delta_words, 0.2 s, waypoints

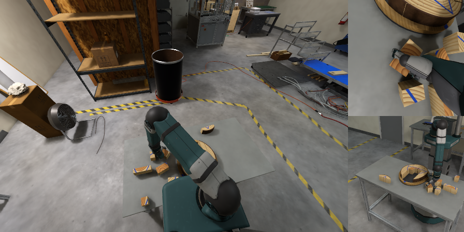R -146 943 405, -47 80 36, 63 60 -49, 0, tips 87 68 80, 22 52 77, 5 52 79. Base. Camera 976, 0 76 65, 100 0 0

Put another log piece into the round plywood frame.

R down 1t486510501i500501500m500501500 B500500500
